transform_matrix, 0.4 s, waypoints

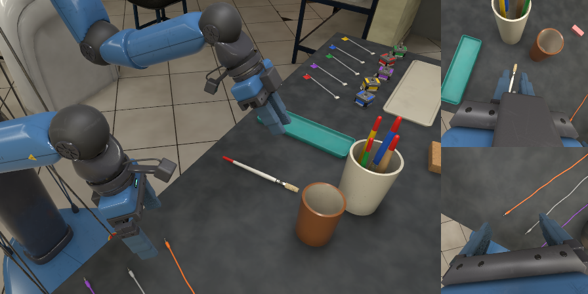R 541 -36 97, 26 11 -96, 57 -82 7, 94. L 660 250 174, 58 6 -81, 3 -100 -5, 22. Camera 814 -255 606, -36 62 -69, 87 50 0
right matrix: 0.778 0.572 0.261 0.541 0.566 -0.818 0.106 -0.036 0.274 0.065 -0.960 0.097; gripper: 0.094
left matrix: 0.812 0.034 0.583 0.660 0.000 -0.998 0.057 0.250 0.584 -0.046 -0.810 0.174; gripper: 0.022

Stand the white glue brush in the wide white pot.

right matrix: 0.778 0.572 0.261 0.541 0.566 -0.818 0.105 -0.036 0.274 0.066 -0.959 0.097
left matrix: 0.858 -0.046 0.512 0.529 -0.038 -0.999 -0.026 0.256 0.512 0.003 -0.859 0.082
